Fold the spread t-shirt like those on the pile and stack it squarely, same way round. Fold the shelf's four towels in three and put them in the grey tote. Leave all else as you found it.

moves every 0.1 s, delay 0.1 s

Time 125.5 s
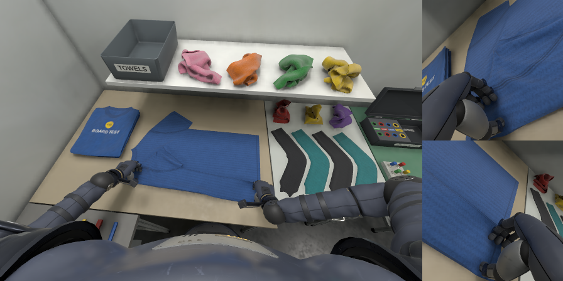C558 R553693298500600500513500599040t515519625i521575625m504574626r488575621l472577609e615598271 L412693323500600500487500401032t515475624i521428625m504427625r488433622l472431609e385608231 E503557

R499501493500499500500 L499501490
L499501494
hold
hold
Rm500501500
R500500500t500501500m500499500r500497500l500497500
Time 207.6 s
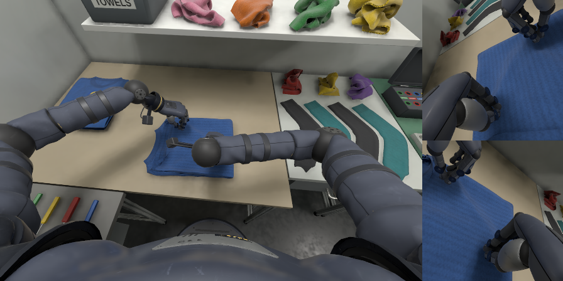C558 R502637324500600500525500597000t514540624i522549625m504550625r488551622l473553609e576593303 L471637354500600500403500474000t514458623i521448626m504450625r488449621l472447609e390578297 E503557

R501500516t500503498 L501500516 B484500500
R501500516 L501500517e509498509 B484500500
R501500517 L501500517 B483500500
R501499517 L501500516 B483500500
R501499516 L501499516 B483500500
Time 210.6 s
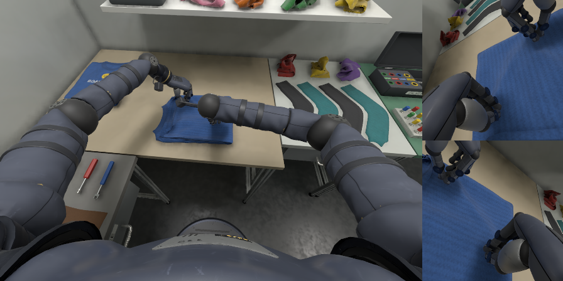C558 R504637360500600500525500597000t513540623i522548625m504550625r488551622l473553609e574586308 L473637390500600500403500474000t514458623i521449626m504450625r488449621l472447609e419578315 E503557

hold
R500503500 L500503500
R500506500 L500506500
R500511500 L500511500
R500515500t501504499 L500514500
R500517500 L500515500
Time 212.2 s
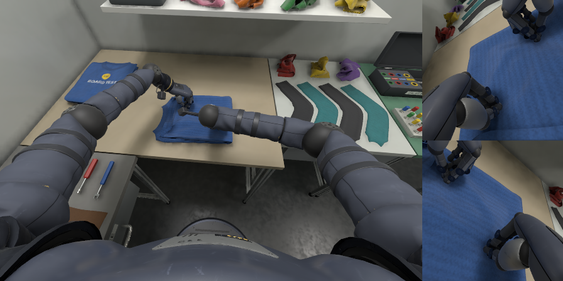C558 R504647360500600500525500597000t513546622i521547625m505551625r488547622l473549609e573591306 L473647390500600500403500474000t515453622i523449625m506450625r488453621l472451609e423583315 E503557

hold
hold
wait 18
R502501502500498500500 L500501500500498500500
R505502504500496500500 L501502500500496500500
R509502505500494500500 L502502498500494500500
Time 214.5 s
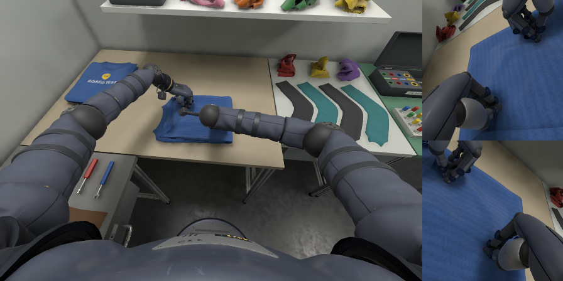C558 R505647360500600500524500597000t513546622i522547624m505551625r488547622l473549609e574590306 L473647390500600500404500473000t514452622i522450625m504451625r488453621l472451609e423583315 E503557

R512502505500492500500 L503502495500492500500
R514501506500490500500 L504502493500490500500
R516501507500488500500e521491498 L504501492500488500500
R516502508500487500500 L505501491500488500500
R516502508500488500500 L506501491500488500500
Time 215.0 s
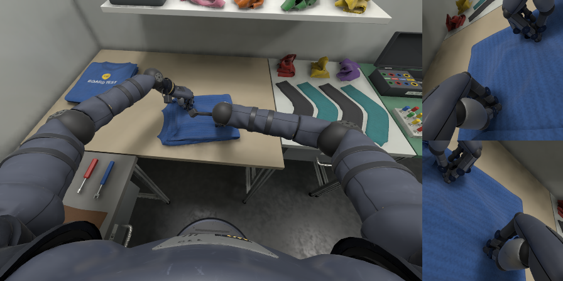C558 R511647364500600501506499600000t513546622i522547624m506551626r488547622l473549609e582588305 L475647387500600500410500456000t514452622i522450625m504451625r488453621l472451609e416584312 E503557

R516501507500488500500 L506502491500488500500e487496496
R516501508500487500500 L507501491500488499500
R515502509500488500500 L507501490500488499500
R514502509500488500500 L507501490500488500500
R513501508500487500500 L507501490500488500500
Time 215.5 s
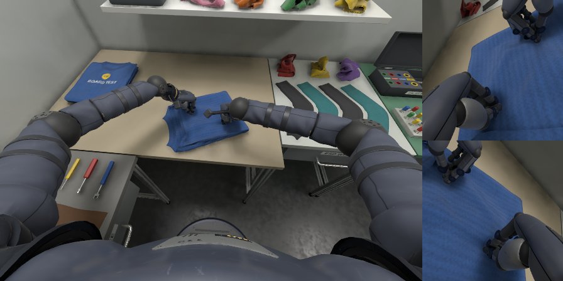C558 R518647367500600501486499599000t513546622i522547624m506551626r488547622l473549609e591584303 L478647383501600500421501439000t514452622i522450625m504451625r488453621l472451609e408582309 E503557

R514501509500488500500 L508501491499488500500
R514502509500488500500 L509502490499488500500
R513502509499487500500 L509501490500488500500
R512502509499487500500 L509501490500488501500
R512502509500488500500 L509501490500487501500
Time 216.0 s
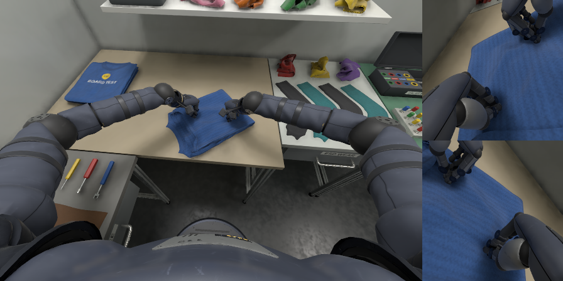C558 R524647371500600500463500593000t513546622i522547624m506551626r488547622l473549609e596581301 L482647377501600500437501423000t514452622i522450625m504451625r488453621l472451609e406583307 E503557

R512502509500488500500e505489501 L510501490500487500500
R511502509500488500500e503490502 L511501490500488500500
R511501509500488500500 L511502491499488500500e507505501
R510501509500488500500 L511501491499488500500
R510501510500488500500 L512501491500488500500
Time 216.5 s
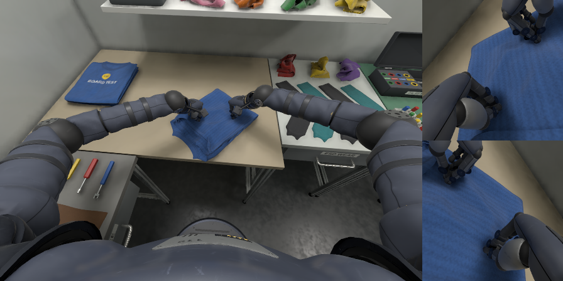C558 R530647376500600500442500581000t513547622i522547624m506551626r488547622l473549609e598576302 L487647371501600500459500409000t514452622i522450625m504451625r488453621l472451609e408586307 E503557

R509502509500487500500 L513501490500488500500
R508502507500487500500 L512501489500488500500
R507501505500488501500 L512501487500488500500
R507502503500488500500 L513501485500488501500
R506502500500487500500m499490494 L513501482499488501500
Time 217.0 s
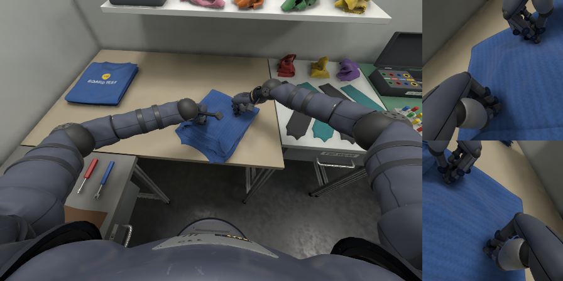C558 R534647380499600500425500566000t513547622i522547624m506551626r488547622l473549609e597577302 L494647365501600501480501402000t514452621i522450625m504451625r488453621l472451609e414591307 E503557

R505501497500487500500 L513501480499488500500
R505502494500488500500 L513501478500488500500e515509501
R505502492500488500500t507527485 L513501476500488501500e516509501
R504501492500488500500 L513501477500489501500e517509500
R503501495m502490495 L508501486499493500500
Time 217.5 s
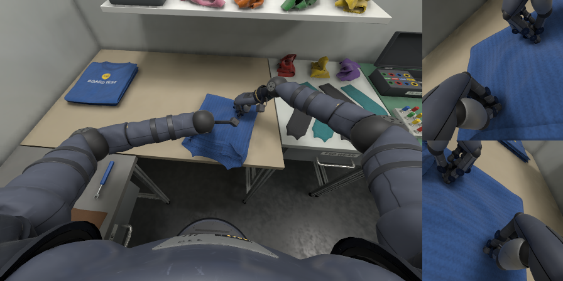C558 R537647377499600500412499547000t512548621i522546624m502551625r488547622l473549609e597580301 L500647353500600501503501400000t514452621i522450625m504451625r488453621l472451609e421596307 E503557

R501501498499497500500 L503501495499497500500
hold
hold
hold
hold
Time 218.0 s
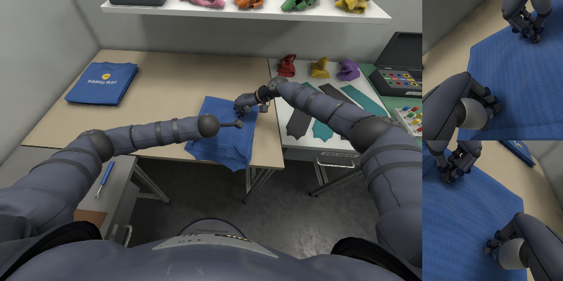C558 R537648376499600500410500543000t512549621i522546624m502550625r488547622l473549609e597580301 L502647351501600500507500400000t514452621i522450625m504451625r488453621l472451609e424598307 E503557

hold
hold
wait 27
R501501495500495500500 L506501490500495500500
R501501491500490500500 L511501479500490500500
R499501490500488500500 L511501475500488500500
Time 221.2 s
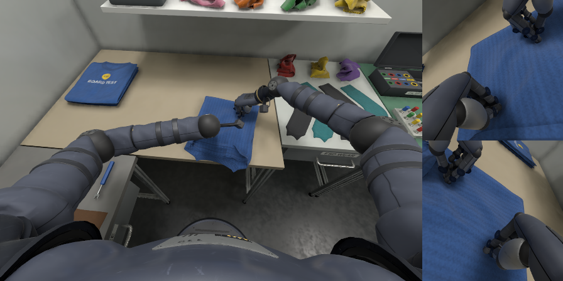C558 R537648376499600500409500542000t512549621i522546624m502551625r488547622l473549609e597580301 L502647351500600500508500400000t514452621i522450625m504451625r488453621l472451609e425599307 E503557

R496501489500489500500 L508501476500489500500
R495501488500492500500 L503501480500492500500
R496501487 L500501484
R498501488 L499501487e500501499
R499501489 L500501488
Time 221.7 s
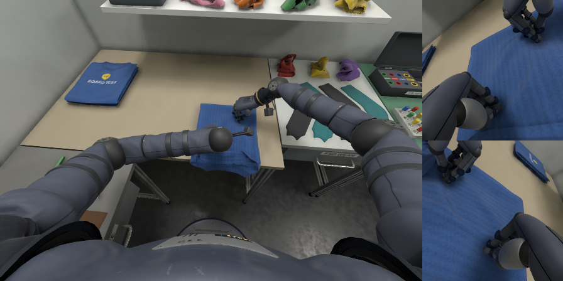C558 R536648370500600500403499526000t512549621i522546624m502551625r488547622l473549609e598581300 L505647339500600501526501403000t514452621i522450625m504451625r488453621l472451609e431604304 E503557

R499501492 L500501492
R499501495 L500501495
hold
R500501499 L499501499
hold
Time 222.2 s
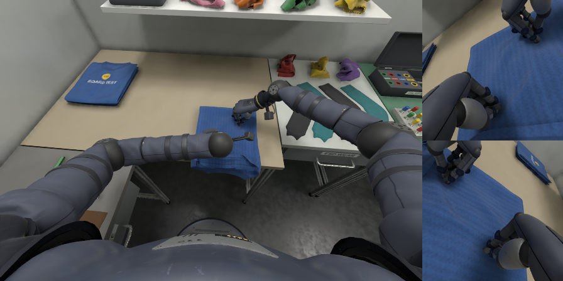C558 R535648366499600500403499526000t512550621i522546624m502551625r488547622l473549609e601581298 L505647334500600501526501403000t514452621i522450625m504451625r488453621l472451609e431604304 E503557

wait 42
R500501498 L500501498
R500501497 L500501497
R500501496e503496500 L500501496
R500501496 L500500496
L500499498
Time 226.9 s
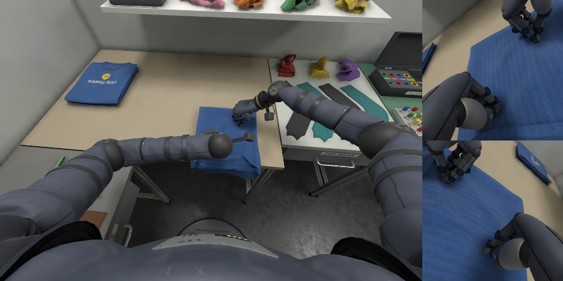C558 R535648365499600500403499526000t512550621i522546624m502551625r488547622l473549609e602581298 L505647333500600501526501403000t514452621i522449625m504451625r488453621l472451609e431605303 E503557

L500497499
L501497497499501500500
R500501499 L501499494500503500500
L502500490500505500500
L502500486500506500500
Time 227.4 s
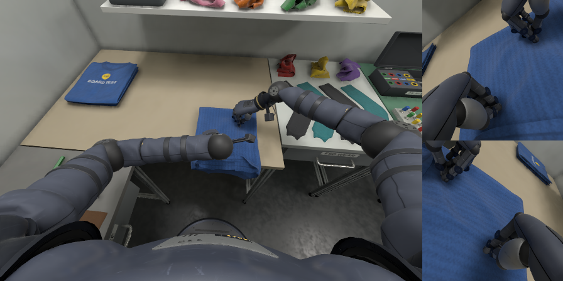C558 R535648364499600500403499526000t512550621i522546624m502551625r488547622l473549609e602580298 L505646332500600500524500403000t514452621i522450625m504451625r488453621l472451609e430605303 E503557

L503499482500507500500
L503500479500508500500
L502500477501509500500e495500499
L501500476502509500500e495500499
L501500478502508500500e497502498
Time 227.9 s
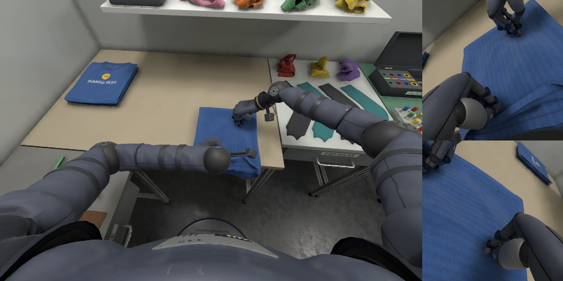C558 R535648364499600500403499526000t512550621i522546624m502551625r488547622l473549609e602580298 L506646323500600500512500401000t514452621i522450625m504451625r488453621l472451609e428605302 E503557

L500501480502506500500e498503497
L500501484502504500500
L500501489501503500500
L500500495m501508495r500498500l500499500
Lr500496500l500496500
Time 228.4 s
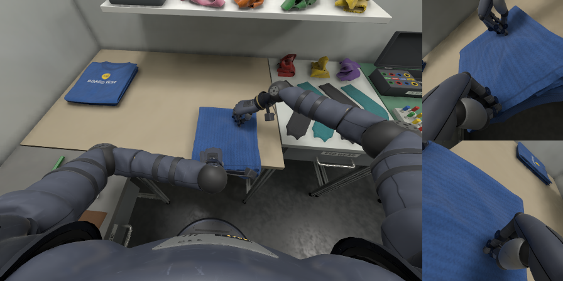C558 R535647364499600500403499526000t512550621i522546624m502551625r488547622l473549609e602580298 L507646312501600505499505400000t514452621i522450625m504451625r488453621l472451609e427606301 E503557

L500500500
Lt504481490i498514493m500507496
Lt502490495i499509496m499504498
Lt501499499i498504499m499501500
R500496499 L499500499502500500500t500506501i497497501m499500500
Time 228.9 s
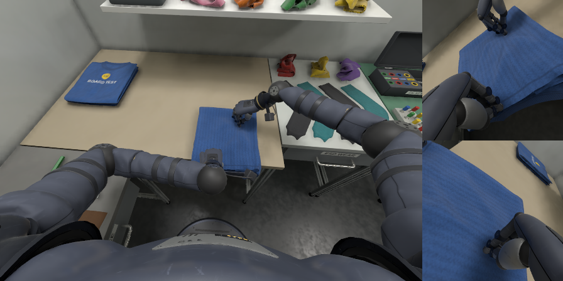C558 R535647364499600500403499526000t512550621i522546624m502551625r488547622l473549609e602580298 L507646312501600505499505400000t515451621i525453624m504450625r488449621l472447609e427606301 E503557

R501489499 L498499498503501500500t500506501i498499501
R503482497t507526486 L497498496505501500500
R504478495501502501500 L496498494507501500500
R505481492503505504500i497483491m503490495 L495497492508501500500
R507488489505509507500 L495497491509501500500
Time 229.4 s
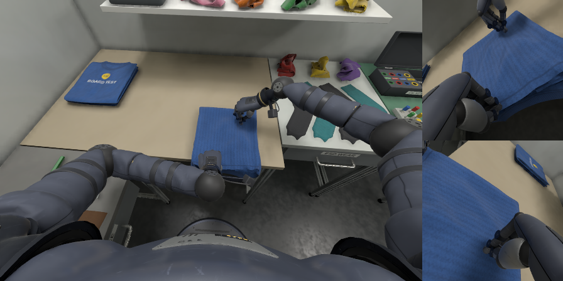C558 R536641363499600501404499527000t512550621i522546624m502551625r488547622l473549609e606577296 L505645310501599512498512401000t513455621i522449626m503450625r488449621l472447609e426607300 E503557

R506495490504508506500 L497498493507500500500m500499501
Rt503498501i499502500m502498499r500504500l500504500 L499499497503500500500
Rt502496501i501503501m501498499 Li501500500
Rt502499499i501501500 Lt500502500
Rt502497500i501501500m500498499
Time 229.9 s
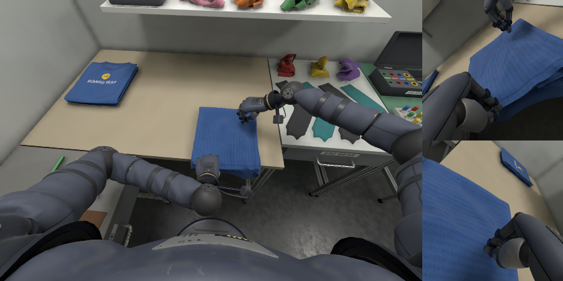C558 R538637360492599506407490536000t512548622i521548625m503552626r488550622l473551609e613577290 L504644308501598521497521402000t513456621i522450626m503449626r488449621l472447609e426608299 E503557

Ri501501500
R501499499t501498501 Lm500501499
Ri501501501m500499500 Li500499500
Rt500498500
R500500499t500497500i500501501 Lt501500501
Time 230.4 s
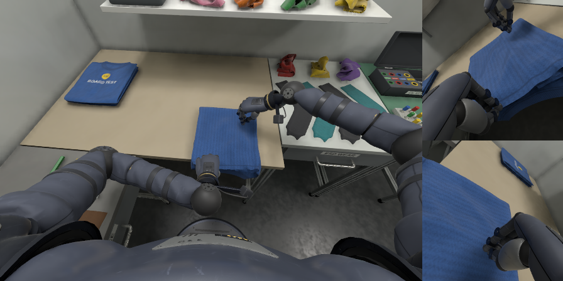C558 R538637360492600506407491536000t512548621i523549625m503552626r488551622l473553609e613577290 L504644308501598521497521402000t513457621i523451625m503449626r488449621l472447609e426608299 E503557

Li500498501
hold
R501500498501501501500t500497501i501503501m499501500r500501500l499501500 L499500499502500500500t501502500i501495501m500499500r500499501l500499501
R504498490503506504500t500484503i503515503m498513502r499513502l497512502 L496499496506500500500t500514502i502484503m500489502r499489502l498488503
R507495482505510507500t499464503i504533504m497531502r499531502l497528502 L494498492509501500500t500533503i503468504m499469503r499470502l497473502e499499500
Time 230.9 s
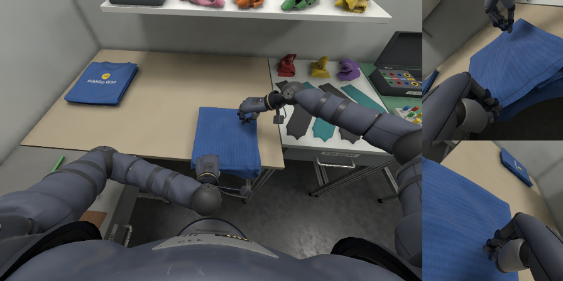C558 R538637359492599507407490536000t512546621i523548625m503552626r488551622l472553609e614577289 L504644308501598522497522403000t513457622i523450626m503449626r488449622l472447609e426608299 E503557

R509495476507511508500t500457501i501541501m499540500r500535500l499533500 L494498491510501500500t501540502i500458501m501465501r500467500l499466499e499501498
R508496474507512508500t501467499i499533499m501528498l501524498 L495498492510501499500i499470499m501474499r501469498l502472496e497506492
R507497473506512508500t502483499i498516498m502513498r501511498l501513497 L494500493510501500500i497487497m501487497l502486497e494511487
R506497472506511509500i498510497m503504499r500507498l502509497 L493500494511501500500t501505499i498494497m500492498l502493497e493512484
R506497470506511509500i498506497m502502499r500505499 L493501494511501500500i499494497m500495499l501495498e491512483
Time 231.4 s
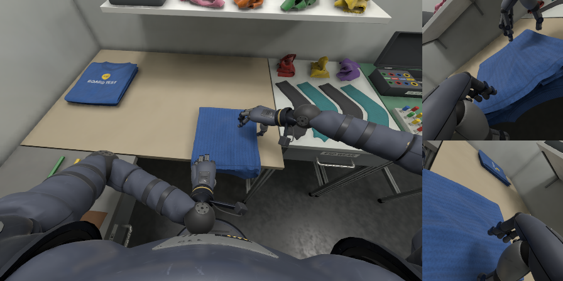C558 R541636349482596520418475551070t512503623i524585629m501591627r487587623l470587610e626576273 L501643305502593537496537407068t514497625i523414629m504414627r487412622l471411609e424610296 E503557

R506497470506511508500t501500500i498506497 L494501494510501499500e491511484
R505499472506510507500i499503498 L495501495509501499500t501499500i499498499e492509485
R504500475505509507500 L496501497509501500500e492508486
R504500477505509507500t501501501m500499500 L495502497508501500500e492507485
R504500478505509506500i499500500 L495502497508501499500e492506486
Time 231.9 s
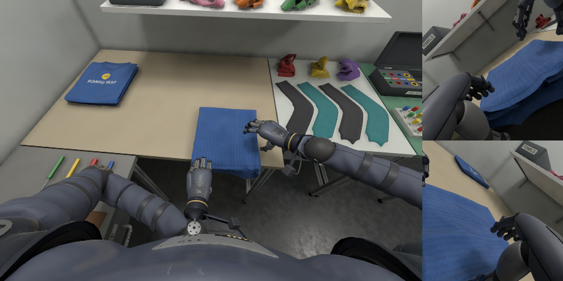C558 R544634333473589536435455562078t514501624i522593626m504593625r487593622l472594607e632583251 L497643303504583555494556417076t515499624i521408626m504408626r488407622l473408608e420616288 E503557

R504501478505508506500 L496501496508500499500e493506486
R504501478505509506500 L495502496508500499500e493506485
R503501477505509506500 L495502497508501499500e491506484
R503501477505510507500 L495503497509501500500e491505483
R503502477506511507500 L494503496510500500500e491505482
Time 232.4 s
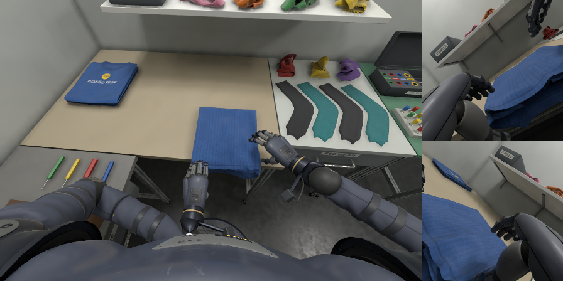C558 R545633321469582549452442566076t515501625i521593626m504592625r487593622l472594607e627595226 L495644302506574567495567426075t515499624i521408626m504408626r488407622l473408608e415619280 E503557

R503504477508510507500 L494503496510500499500e491505481
R503505477511508506500 L494504496510501499500e491505481
R503508478513507505500 L494505497511501499500e491504481
R502512479513507505500 L494505497511501499500e493504482
R501515480513507505500e429511457 L494505498510501499500e494503482
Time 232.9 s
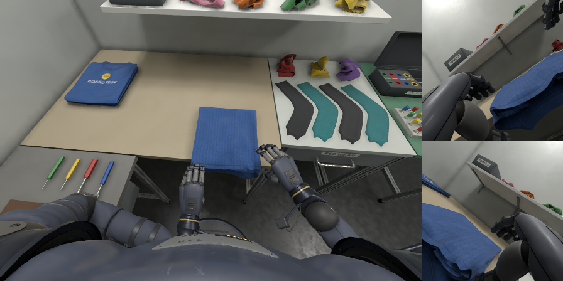C558 R547634311469569565469428562076t515501625i521593626m504592625r487593622l472594607e603607192 L492645301507561579494579439075t515498624i521408626m504408626r488407622l473408608e411622270 E503557

R501517480513507505500 L494505498510501499500e495503483
R500518481513507505500 L494506498511501499500e496503483
R500520482513507505500 L494506499511500499500e498504484
R500520483512506505500e465504497 L495506499510500499500e499503486
R500518485511505505500e481504502 L496506500508501499500e500503490
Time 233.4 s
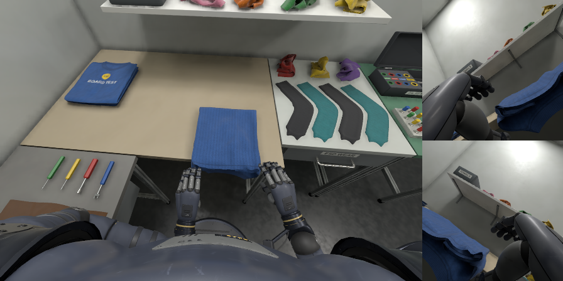C558 R548643300475546585485411544076t515501625i521593626m504592625r487593622l472594607e568611177 L489648300510542590496591458075t515498624i521408626m504408626r488407622l473408608e408623260 E503557

R500514488509505504500e491505504 L497505500507501500500e501502494
R499510492506504502500e496504503 L498504500505500500500
R499506496504502501500 L498502500
L499500500501500500500
hold
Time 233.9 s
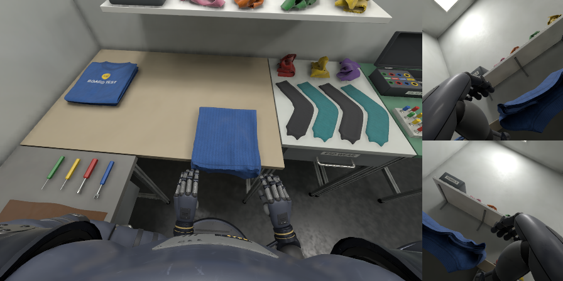C558 R548649294479532592493405531076t515501625i521593626m504592625r487593622l472594607e561613179 L487649300511532594496595468075t515498624i521408626m504408626r488407622l473408608e408624257 E503557

R500500500
hold
L500500500
hold
hold
R500500501
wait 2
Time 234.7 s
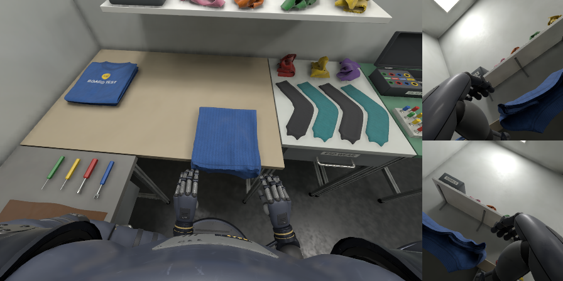C558 R548649294479531593493405530076t515501625i521593626m504592625r487593622l472594607e561614179 L487649300511531594496595469075t515498624i521408626m504408626r488407622l473408608e408624257 E503557

hold
R499502501t500491500i500509500m500509500r500509500l500507497 L500502502501500500500t500508501i500492500m500492500r500492500l499493497
R498505504502500500500e506505507 L501505504502500500500t500509500i500491500m500491500r500491500
R497508507504500501500e510509512 L501507507503500499500l499493497
R497509510504500501500e510512516 L502509510504500499500l500496498e507504498
R496508513504500501500e510512517 L502508513504500500500e506504494
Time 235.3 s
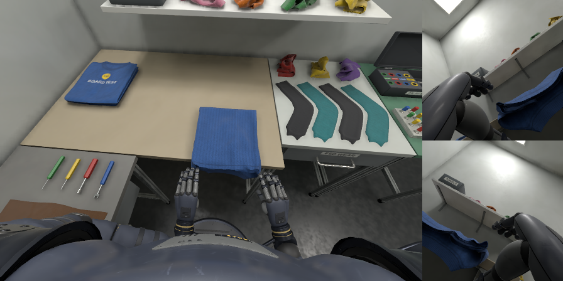C558 R547651296479528594494404528094t515493624i521602626m504601626r487601622l472600605e564616182 L487651302511529595497596471092t515506624i521399625m504400626r488399622l472401605e410625258 E503557

R495505515503499501500e511511518 L502505514503500500500
R496502516e511509516 L501502516502500500500
R496501517501500500500e511508514 L501501518
R496500518e510507515 L502501518
R495500518e506507514 L502500518
